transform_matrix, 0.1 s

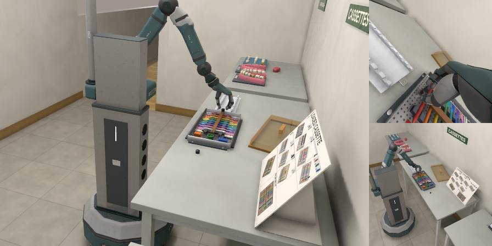R 150 -488 63, 1 -5 -100, 15 -99 5, 25, tips 15 27 125, 21 67 125, 4 66 125. Base. Camera -1438 -691 656, 88 23 -41, 28 -96 7
matrix: 0.989 0.147 0.010 0.150 0.147 -0.988 -0.052 -0.488 0.003 0.053 -0.999 0.063; gripper: 0.025; thumb: 0.015 0.027 0.125; index: 0.021 0.067 0.125; middle: 0.004 0.066 0.125
base: 0.000 0.000 0.000

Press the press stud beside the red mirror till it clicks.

matrix: 0.989 0.146 0.010 0.150 0.146 -0.988 -0.052 -0.487 0.002 0.053 -0.999 0.053
